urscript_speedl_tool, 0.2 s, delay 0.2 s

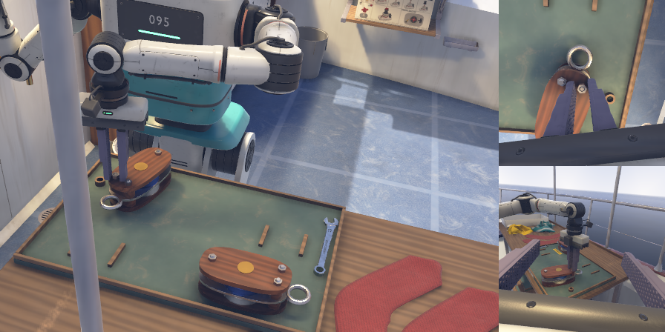R -459 438 1185, 61 7 -79, -79 7 -61, 128. L -212 683 915, 0 100 0, -100 0 4, 19. Base. Camera 770, 5 58 82, 100 -8 0

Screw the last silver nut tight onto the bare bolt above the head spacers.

speedl(in_tool([0.000, 0.000, 0.000, 0.00, 0.00, 0.00]), a=5) # right
rq_move(0) # right
speedl(in_tool([0.000, 0.000, 0.000, 0.00, 0.00, -0.35]), a=5) # left
rq_move(216) # left
set_base([0.000, 0.000, 0.00])
